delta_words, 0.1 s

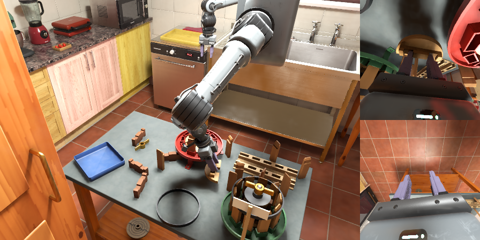R 168 630 1601, 0 100 0, 95 0 -32, 48. L 153 841 851, 41 91 -10, 23 0 97, 37. Base. Camera 1731, 0 58 82, 100 0 0

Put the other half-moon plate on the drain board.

R right 0 L right 2 up 46 away 3 ccw 2 close 37 B500500500
